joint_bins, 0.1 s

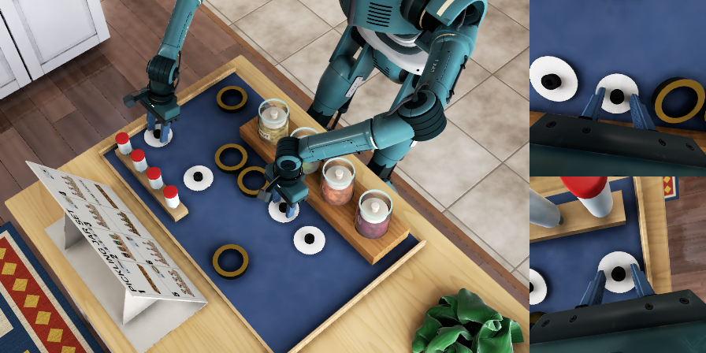R joints 89 23 -113 55 -85 57 32, 652 -202 31, 26 1 -97, 4 -100 0, 44. L joints 98 30 -123 80 -80 60 42, 549 190 31, 8 -1 -100, -8 -100 0, 44. Torso joints 366. Base. Camera 1124 849 1497, -34 -43 -84, -76 65 -2

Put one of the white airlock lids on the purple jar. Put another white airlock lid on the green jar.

128 128 128 128 128 128 128 26 128 128 128 127 128 128 128 25 128 128 128 128
